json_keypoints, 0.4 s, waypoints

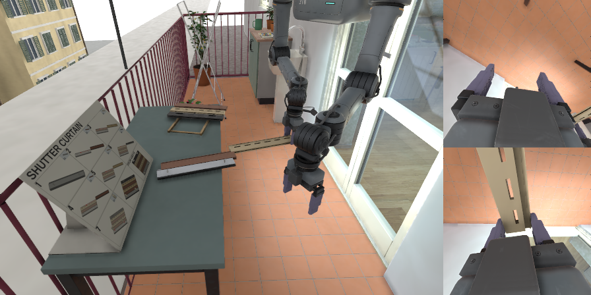R 169 34 15, -2 -5 -100, -26 -96 5, 55. L 479 401 90, 0 0 -100, 0 -100 0, 94. Base. Camera 947 777 639, -41 -74 -54, -87 50 -3
{"right": {"points": [171.0, 40.2, 135.0, 178.4, 70.5, 13.1, 158.9, -2.0, 17.1]}, "left": {"points": [479.5, 400.8, 210.1, 479.5, 343.8, 90.2, 479.5, 457.8, 90.1]}, "base": [0.0, 0.0, 0.000]}

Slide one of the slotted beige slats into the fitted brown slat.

{"right": {"points": [316.4, -6.4, 134.3, 323.6, 24.6, 14.1, 306.3, -38.5, 14.6]}, "left": {"points": [479.6, 400.9, 210.2, 479.6, 343.9, 90.2, 479.6, 457.9, 90.2]}}
